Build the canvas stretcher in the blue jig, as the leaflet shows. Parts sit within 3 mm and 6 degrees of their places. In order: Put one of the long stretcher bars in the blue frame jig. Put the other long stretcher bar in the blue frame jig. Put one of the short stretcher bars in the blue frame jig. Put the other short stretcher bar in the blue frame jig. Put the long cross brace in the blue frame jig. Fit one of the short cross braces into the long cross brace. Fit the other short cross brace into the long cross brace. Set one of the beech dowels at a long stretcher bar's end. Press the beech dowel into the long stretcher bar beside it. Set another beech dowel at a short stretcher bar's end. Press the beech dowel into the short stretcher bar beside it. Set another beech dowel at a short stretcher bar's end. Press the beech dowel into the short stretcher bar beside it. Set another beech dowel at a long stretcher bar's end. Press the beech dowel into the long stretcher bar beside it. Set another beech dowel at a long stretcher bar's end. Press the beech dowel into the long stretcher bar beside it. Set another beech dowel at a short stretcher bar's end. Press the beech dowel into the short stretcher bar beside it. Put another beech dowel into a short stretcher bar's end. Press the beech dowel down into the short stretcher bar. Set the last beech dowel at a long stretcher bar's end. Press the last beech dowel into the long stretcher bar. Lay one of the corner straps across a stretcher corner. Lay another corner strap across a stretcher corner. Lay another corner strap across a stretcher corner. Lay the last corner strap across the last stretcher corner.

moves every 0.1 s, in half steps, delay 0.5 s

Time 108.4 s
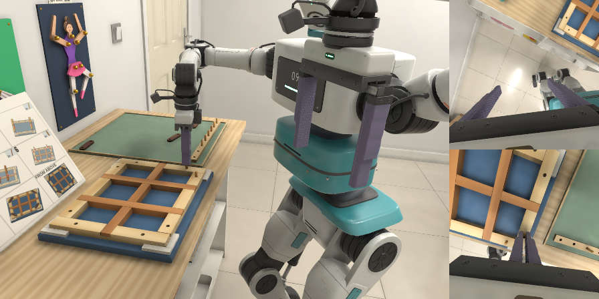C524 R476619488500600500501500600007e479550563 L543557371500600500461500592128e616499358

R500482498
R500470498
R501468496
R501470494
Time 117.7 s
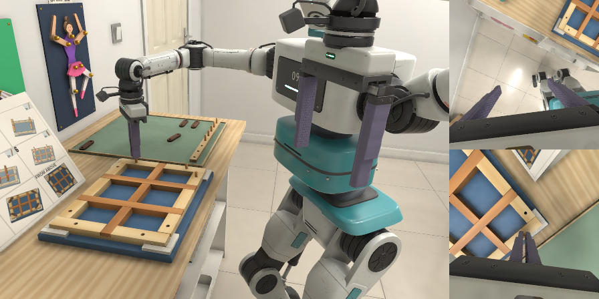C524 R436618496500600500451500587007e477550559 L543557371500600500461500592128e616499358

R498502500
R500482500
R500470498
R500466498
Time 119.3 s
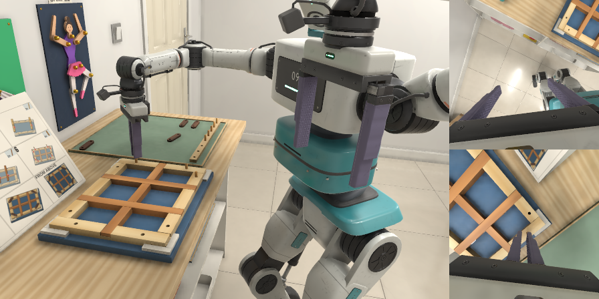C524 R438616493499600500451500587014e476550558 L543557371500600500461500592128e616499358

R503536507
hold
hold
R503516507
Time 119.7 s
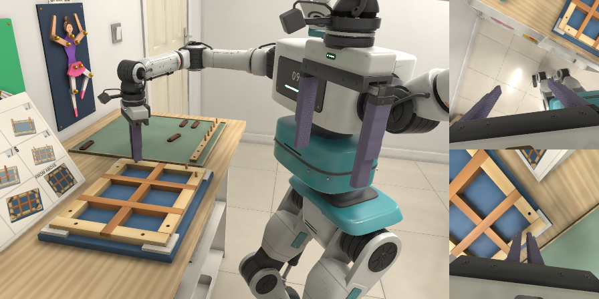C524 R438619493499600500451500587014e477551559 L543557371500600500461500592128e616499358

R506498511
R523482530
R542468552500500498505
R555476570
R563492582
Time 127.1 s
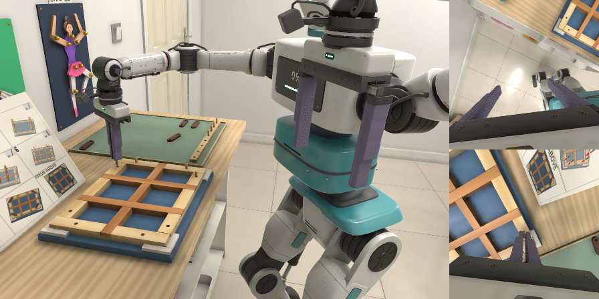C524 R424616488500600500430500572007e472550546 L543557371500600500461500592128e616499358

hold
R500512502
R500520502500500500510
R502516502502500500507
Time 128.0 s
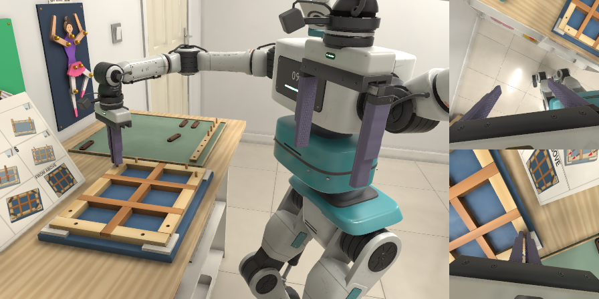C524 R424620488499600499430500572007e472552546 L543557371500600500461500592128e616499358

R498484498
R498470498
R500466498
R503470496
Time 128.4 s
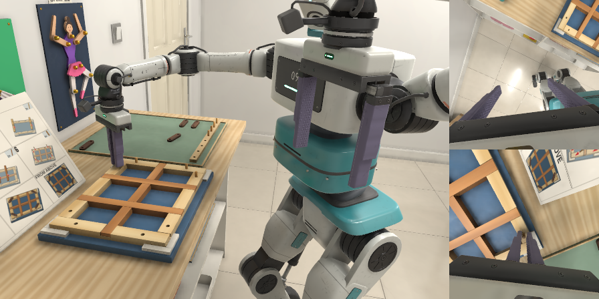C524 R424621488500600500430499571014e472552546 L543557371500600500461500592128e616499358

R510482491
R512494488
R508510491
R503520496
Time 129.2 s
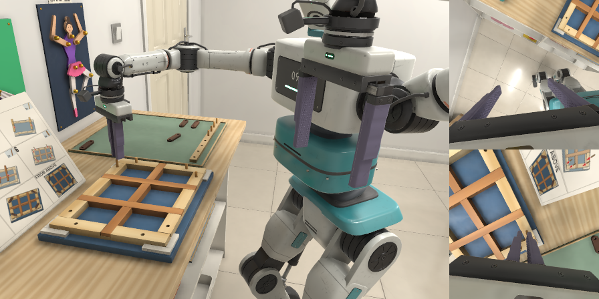C524 R426614486500600500430499571014e472550546 L543557371500600500461500592128e616499358

R501536506
R503536507
hold
R503536507
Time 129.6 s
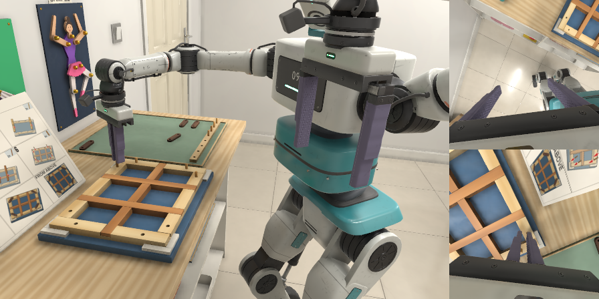C524 R426618486499600500430499571014e472551546 L543557371500600500461500592128e616499358

hold
hold
R503518507
R506500511
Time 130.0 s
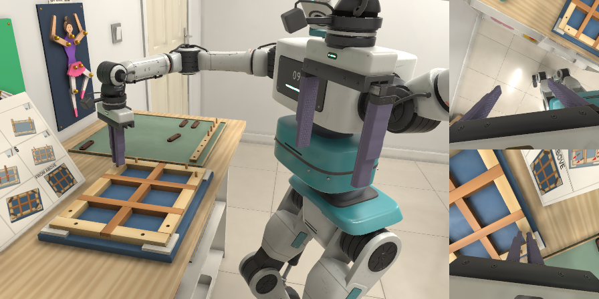C524 R426619486498600500430499571014e472552546 L544557371500600500461500592128e616499358

R523482532
R542470554498500498505
R555474570
R563492582
R567500586
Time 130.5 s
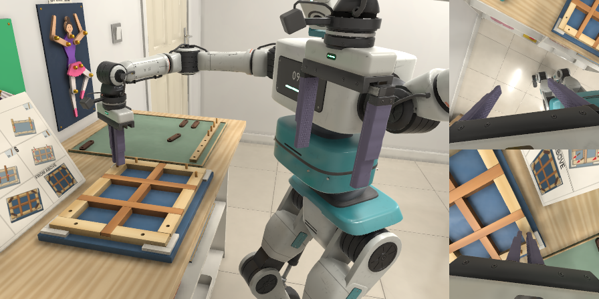C524 R426619486498600500430499571014e472552546 L543557371500600500461500592128e616499358

R568500588
R568500588
R569502586
R567502586
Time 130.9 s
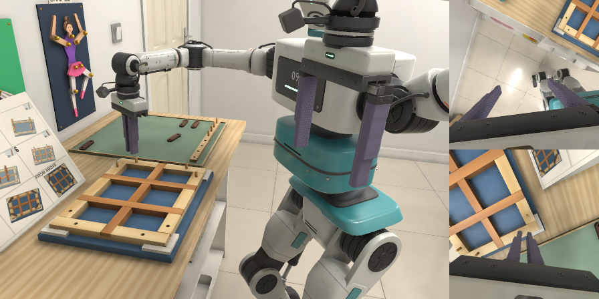C524 R437614501499600500430500571014e479550564 L543557371500600500461500592128e616499358

R567500586
R567500586
R569502586
R567502586e608490546
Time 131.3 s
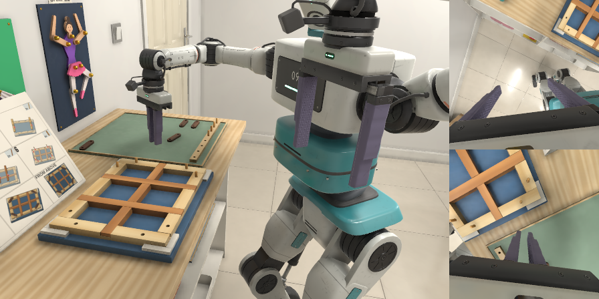C524 R452614520499600500430500571019e495549583 L543557371500600500461500592128e616499358

R567500586e615496537
R567500586e619498526
R565502584
R560506577
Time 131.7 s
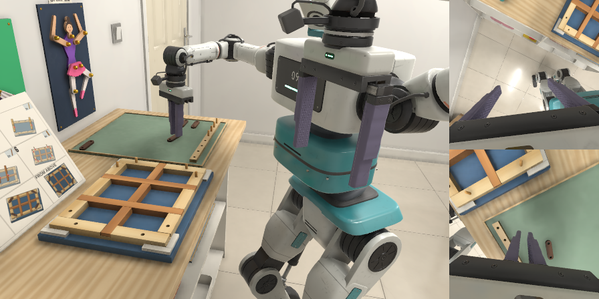C524 R467614539499600500430500571019e516547596 L543557371500600500461500592128e616499358

R552510565
R535520546
R518526525e525500496
R506518511e508504499
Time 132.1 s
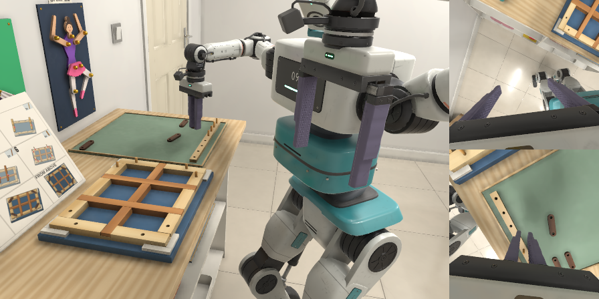C524 R479614556499600499430500571019e536546602 L543557371500600500461500592128e616499358

hold
hold
hold
R500500500
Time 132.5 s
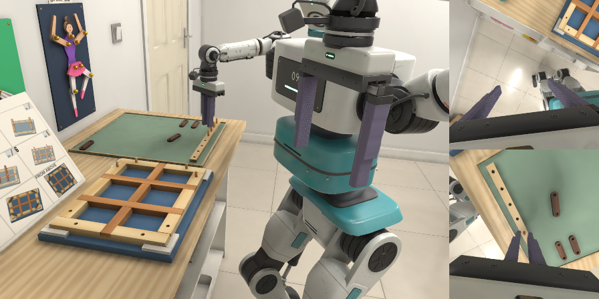C524 R489618568500600499430500571019e556544602 L543557371500600500461500592128e616499358

hold
hold
R500510500
R500520500
R500524498
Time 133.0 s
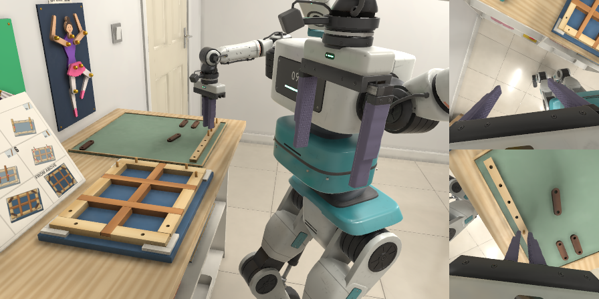C524 R489619569500600500430500571019e557545602 L543557371500600500461500592128e616499358

R500524498
R500518500
R500510502
R500504500
R500502500
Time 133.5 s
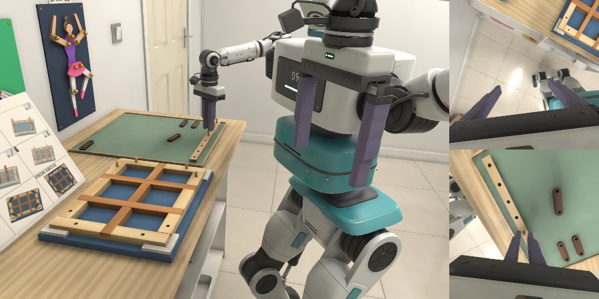C524 R489622569500600500430500571019e557544602 L543557371500600500461500592128e616499358

hold
R500500500500500500481
hold
hold
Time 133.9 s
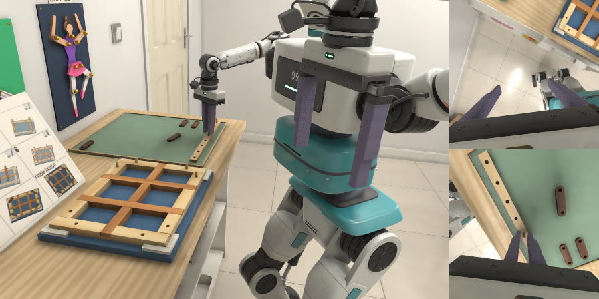C524 R489625569500600500430500571019e556544602 L543557371500600500461500592128e616499358

hold
hold
hold
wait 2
R500482500
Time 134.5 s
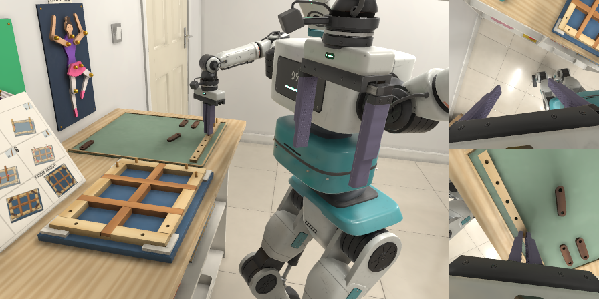C524 R490625569500600500430500571007e556544602 L543557371500600500461500592128e616499358

R500462498e506506499
R496442485e494508499
R489434466e477504504
R484444439e442506505
R478462415
R476484403
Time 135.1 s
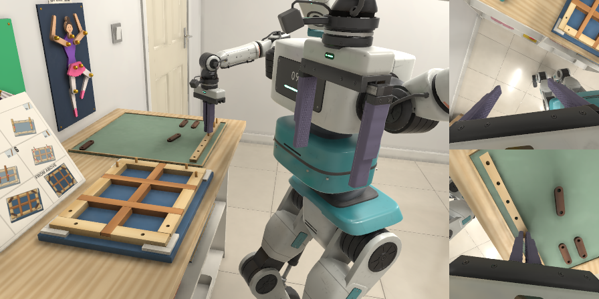C524 R489623569500600500430500571007e556544602 L543557371500600500461500592128e616499358

R474496398
R477500397
R477500397
R479500397
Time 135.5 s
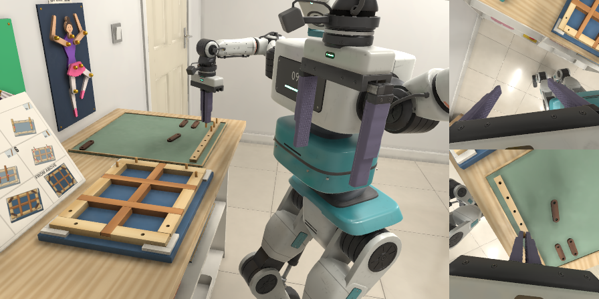C524 R487610559500600500430500571007e551545602 L543557371500600500461500592128e616499358

R481502395
R481500395
R483500396e399506426
R485500396e408502418
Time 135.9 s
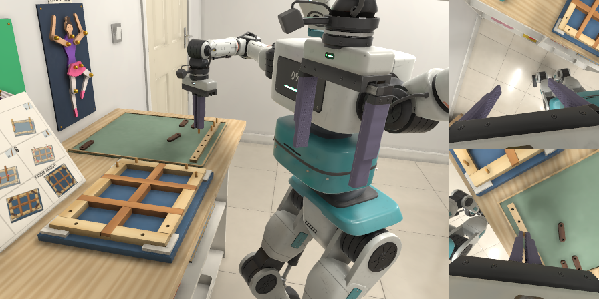C524 R481609534500600501430500571007e519546598 L543557371500600500461500592128e616499358

R487500396e417500411
R489500395
R489500395
R491500395
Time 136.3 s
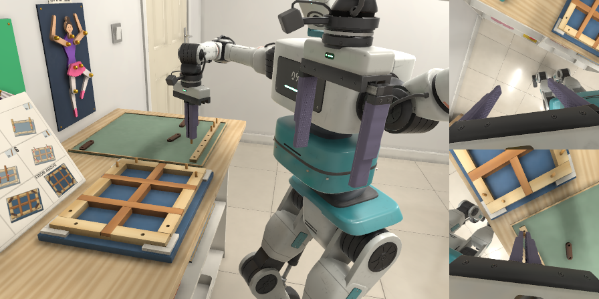C524 R477609514500600500430500571007e501548587 L543557371500600500461500592128e616499358

R493500395
R495500396
R495500394
R495500394
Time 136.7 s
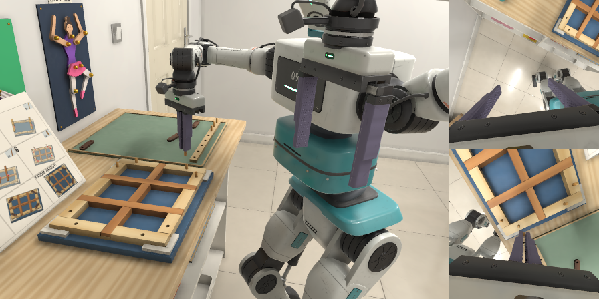C524 R475609491500600501430500571007e482549568 L543557371500600500461500592128e616499358

R497500396
R501500397
R501500395
R501500395
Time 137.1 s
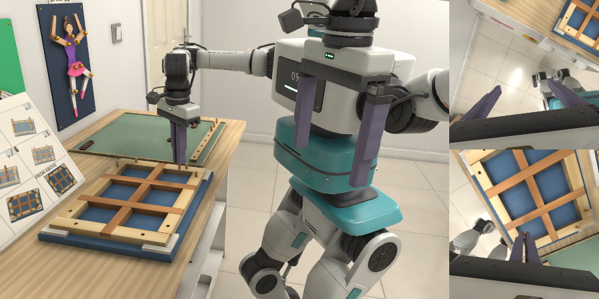C524 R473609467501600501430500571007e471550545 L543557371500600500461500592128e616499358

R503500397
R505508408
R505518424
R502526450
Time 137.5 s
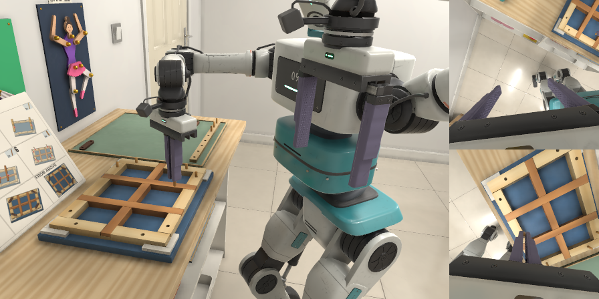C524 R473609441500600501430500571007e469549515 L543557371500600500461500592128e616499358

R500530476
R497520491
R498506498
R500500500
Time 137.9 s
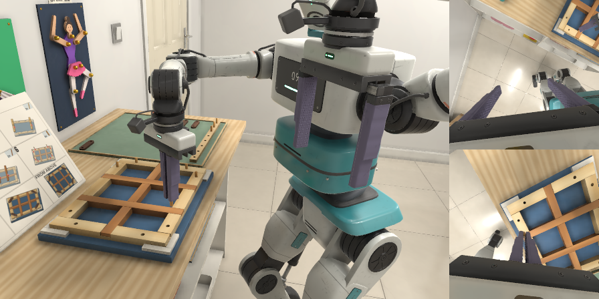C524 R475610423500600501430500571007e473549499 L543557371500600500461500592128e616499358

hold
hold
R495504495
R489506490
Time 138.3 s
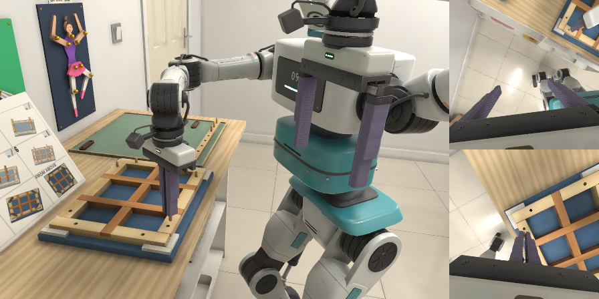C524 R475615418500600500430500571007e476551493 L543557371500600500461500592128e616499358

R493510493
R496512497
R498514500
R500516500
R500512500
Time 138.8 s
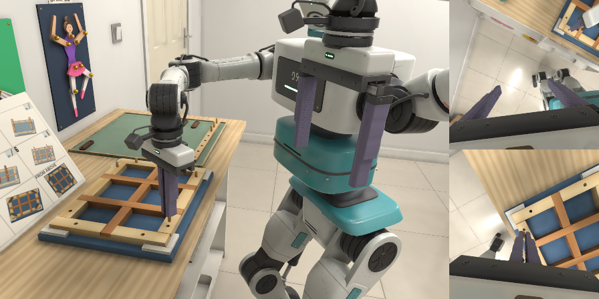C524 R474615417500600500430500571007e476551493 L543557371500600500461500592128e616499358

hold
R500506502
hold
R500508502
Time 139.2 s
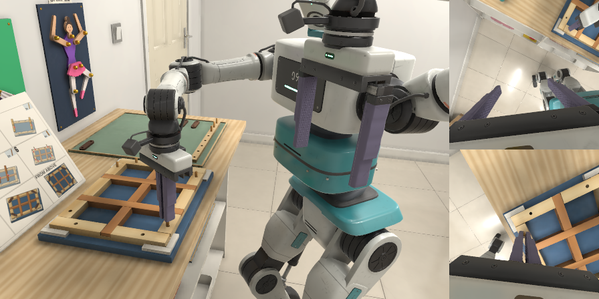C524 R473618416500600500430500571007e476553491 L543557371500600500461500592128e616499358

R500514502
R500522502500500500510
R499524504500500500508
hold
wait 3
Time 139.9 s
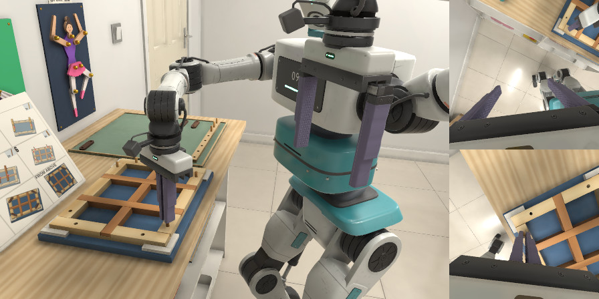C524 R473619416500600500430500571007e476553492 L543557371500600500461500592128e616499358

R502494498
R500484498
R500472498
R502466498
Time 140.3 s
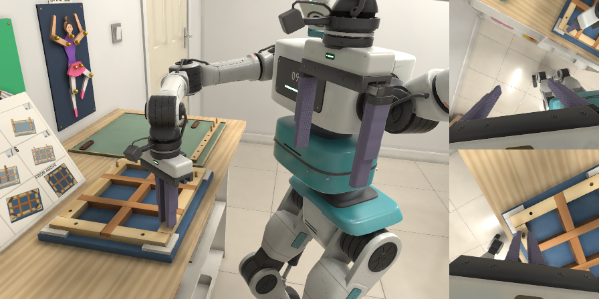C524 R473622417500600500430500571015e476554492 L543557371500600500461500592128e616499358

R505468497
R508482491
R510496488
R508510491
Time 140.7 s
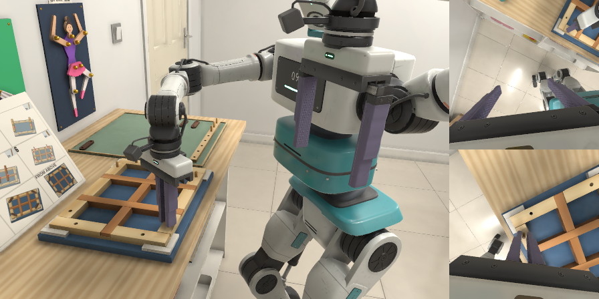C524 R473619416500600500430500571015e476553492 L543557371500600500461500592128e616499358

R503520496
R500524500
R500522502
R499532504
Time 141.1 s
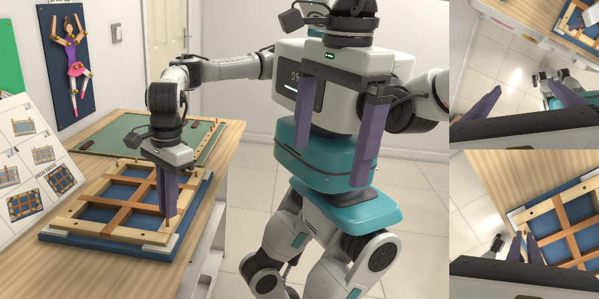C524 R474614415500600499430500571015e477551491 L543557371500600500461500592128e616499358

R499540506502500498500
R499542508
R499540506
R499538506
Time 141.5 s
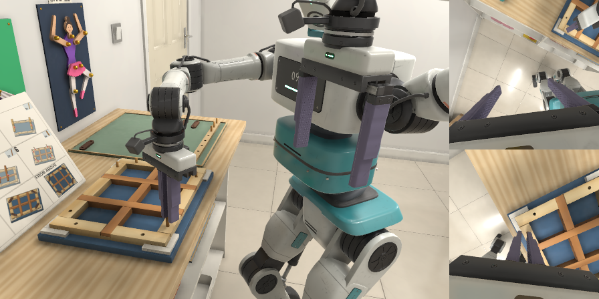C524 R475616414499600499430500571015e477552490 L543557371500600500461500592128e616499358

hold
hold
R499520506
R498502512
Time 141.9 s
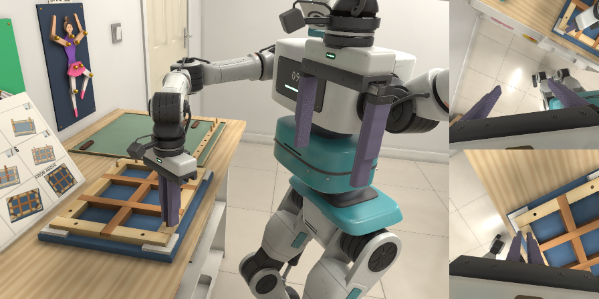C524 R475619414499600499430500571014e477553490 L543557371500600500461500592128e616499358

R496484536
R496470562500502498505
R496474585
R496490599
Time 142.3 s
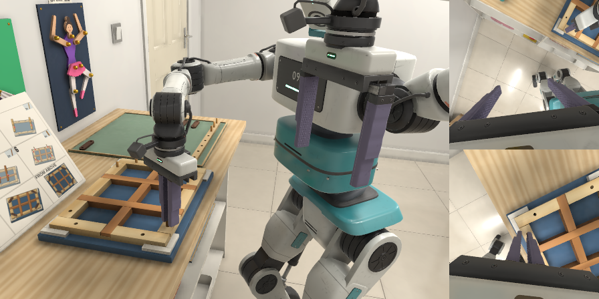C524 R475619414499600499430499571014e477553490 L543557371500600500461500592128e616499358

R495498605
R497500605
R499502605
R501502606
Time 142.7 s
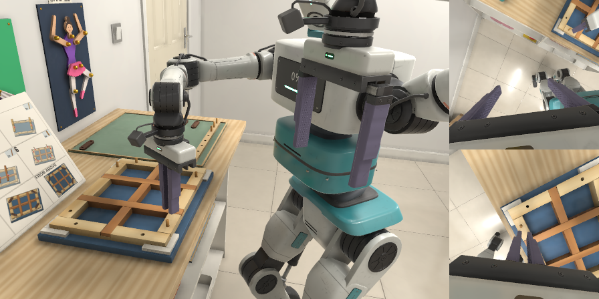C524 R474615424499600500430500572015e474551497 L543557371500600500461500592128e616499358

R501502606
R503500606
R505500606e525492606
R505500604
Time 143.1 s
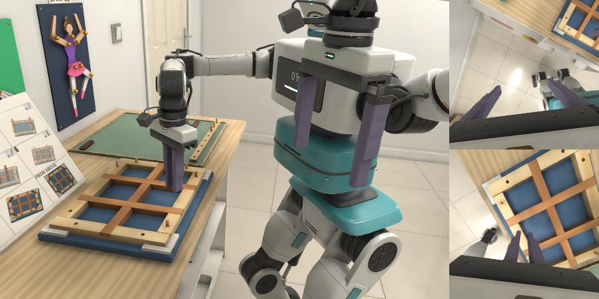C524 R473614449499600499430500572019e469552525 L543557371500600500461500592128e616499358

R505500604
R507502605
R509500603
R511500603
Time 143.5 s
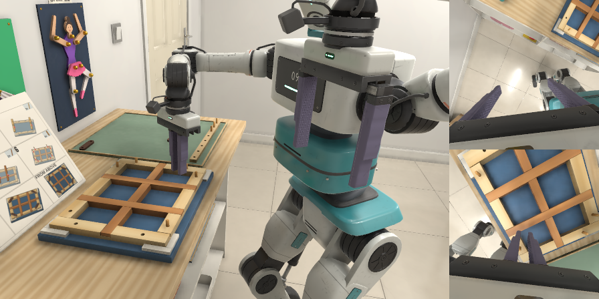C524 R474614473500600499430500572019e472551548 L543557371500600500461500592128e616499358

R513502604
R513502604
R513500604
R515500602
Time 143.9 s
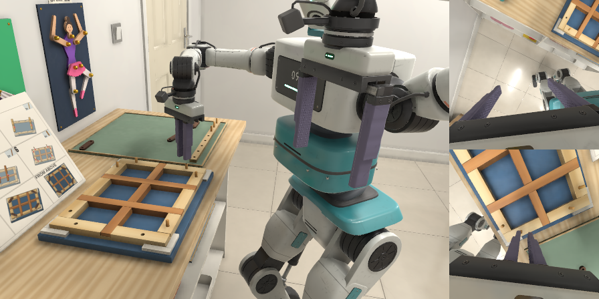C524 R475614495500600499430500572019e484551571 L543557371500600500461500592128e616499357

R517500602
R517500602e610490549
R519500603e613496537
R519500603
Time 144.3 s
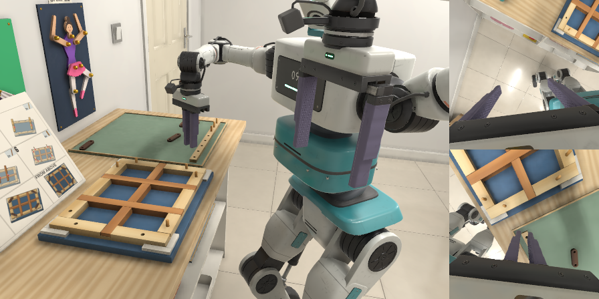C524 R478614515500600499430500572019e498549585 L543557371500600500461500592128e616499357

R521500603
R524500601
R526500602
R526502600e584496494
